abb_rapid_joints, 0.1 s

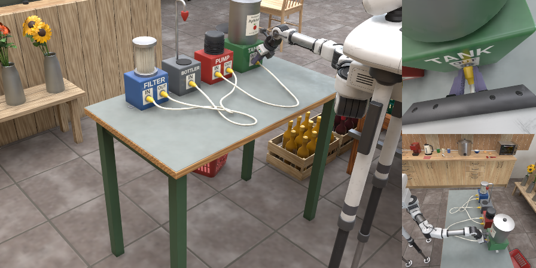R joints 68 92 -89 60 -88 57 0, 885 -423 54, 57 -8 -82, -14 -99 0, 20. Torso joints 586. Camera -201 1396 894, 53 -67 -52, -78 -63 2
MoveAbsJ [67.8,92.5,-89.3,59.6,-88.2,56.8,-0.2], vmax, fine, tool0;
g_MoveTo 19.8;
Set_torso [585.6];

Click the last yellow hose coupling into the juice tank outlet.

MoveAbsJ [65.1,91.6,-89.0,55.5,-88.7,54.5,-1.6], vmax, fine, tool0;
g_MoveTo 0.2;
